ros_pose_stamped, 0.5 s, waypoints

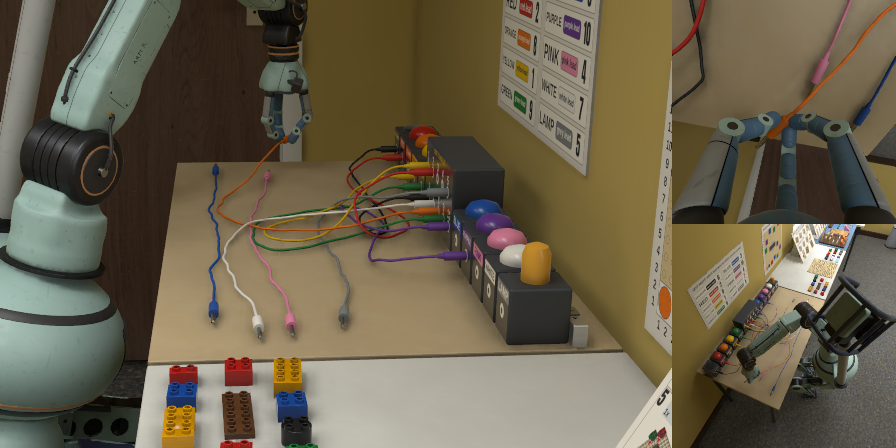R 454 259 812, 2 -1 -100, -80 60 -2, 8, tips 0 -13 146, 9 9 144, -4 9 142. Base. Camera -371 -1710 1292, 41 86 -29, 90 -43 1
pose: {position: {x: 0.4536, y: 0.2587, z: 0.8119}, orientation: {x: -0.448, y: 0.894, z: -0.009, w: 0.004}}
gripper: {position: 0.0078}
thumb: {thumb_x: 0.0000, thumb_y: -0.0128, thumb_z: 0.1459}
index: {index_x: 0.0091, index_y: 0.0094, index_z: 0.1442}
middle: {middle_x: -0.0035, middle_y: 0.0093, middle_z: 0.1420}
base: {forward: 0.0000, left: 0.0000, turn_left: 0.000}

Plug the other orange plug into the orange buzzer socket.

pose: {position: {x: 0.5100, y: 0.1710, z: 0.8210}, orientation: {x: -0.165, y: 0.986, z: -0.006, w: -0.002}}
gripper: {position: 0.0065}
thumb: {thumb_x: 0.0000, thumb_y: 0.0088, thumb_z: 0.1335}
index: {index_x: -0.0120, index_y: -0.0066, index_z: 0.1281}
middle: {middle_x: 0.0097, middle_y: -0.0055, middle_z: 0.1298}
